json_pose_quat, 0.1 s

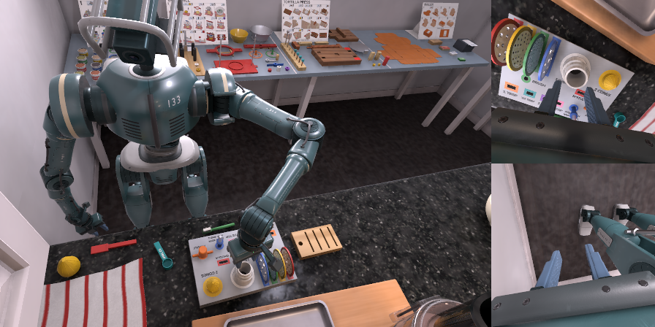R 3 -335 478, -8 26 -96, -21 94 27, 40. L 512 198 1040, 0 0 -100, 21 -98 0, 40. Base. Camera 801 24 1814, -62 26 -74, 27 96 12
{"right": {"position": [0.003, -0.335, 0.478], "rotation": [0.024, 0.112, -0.984, -0.137], "gripper": 0.040}, "left": {"position": [0.512, 0.198, 1.040], "rotation": [0.001, 0.995, 0.103, 0.000], "gripper": 0.040}, "base": [0.000, 0.000, 0.000]}

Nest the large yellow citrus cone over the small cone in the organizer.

{"right": {"position": [0.003, -0.334, 0.478]}, "left": {"position": [0.505, 0.146, 1.037], "rotation": [0.000, 0.986, 0.164, -0.004], "gripper": 0.080}}
